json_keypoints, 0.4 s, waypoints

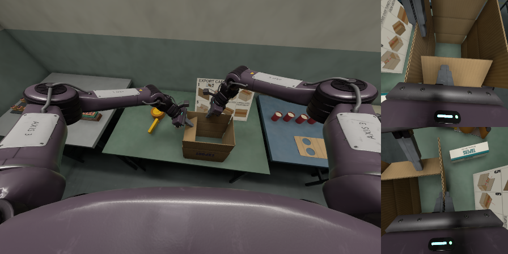R 580 -89 262, 2 35 -94, 100 -10 -2, 3. L 525 7 240, -6 -62 -78, -99 10 -1, 0. Base. Camera 127 2 847, 54 1 -84, 2 -100 0
{"right": {"points": [578.1, -131.2, 374.3, 569.0, -87.7, 262.2, 591.8, -89.9, 261.9]}, "left": {"points": [532.3, 81.6, 334.1, 515.2, 8.1, 240.3, 535.1, 6.0, 240.4]}, "base": [0.0, 0.0, 0.000]}

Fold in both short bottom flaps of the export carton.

{"right": {"points": [578.4, -130.2, 374.0, 572.6, -87.0, 261.7, 592.5, -89.2, 261.6]}, "left": {"points": [514.9, 45.3, 298.2, 499.9, -1.2, 188.1, 519.8, -3.4, 188.2]}, "base": [0.1, 0.5, 0.000]}
